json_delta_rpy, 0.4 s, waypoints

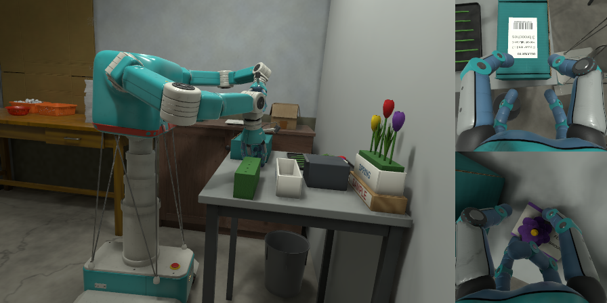R 487 -209 799, 13 22 -97, -45 -85 -26, 9, tips 0 -40 123, 28 0 130, 0 -17 79, -31 0 129. L 483 95 972, -11 -67 -74, -78 -40 48, 60, tips 0 36 124, 37 0 123, 0 -37 123, -36 0 123. Base. Camera 444 -1220 1043, -5 98 -21, 100 7 6

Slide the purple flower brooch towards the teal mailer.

{"right": {"position": {"x": -0.1, "y": 1.3, "z": -2.7}, "rotation": {"roll": 0.0, "pitch": 0.0, "yaw": 0.1}, "thumb": {"thumb_x": 0.0, "thumb_y": -0.2, "thumb_z": 0.0}, "index": {"index_x": 5.5, "index_y": 0.0, "index_z": -0.6}, "middle": {"middle_x": 0.0, "middle_y": -0.3, "middle_z": 0.8}, "ring": {"ring_x": -6.3, "ring_y": 0.0, "ring_z": -1.8}}, "left": {"position": {"x": 0.3, "y": -0.1, "z": -0.2}, "thumb": {"thumb_x": 0.0, "thumb_y": 0.1, "thumb_z": 0.0}, "index": {"index_x": 0.1, "index_y": 0.0, "index_z": -0.1}, "middle": {"middle_x": 0.0, "middle_y": -0.1, "middle_z": -0.1}, "ring": {"ring_x": -0.1, "ring_y": 0.0, "ring_z": -0.1}}, "base": {"forward": 0.1, "left": 0.0, "turn_left": 0.0}}
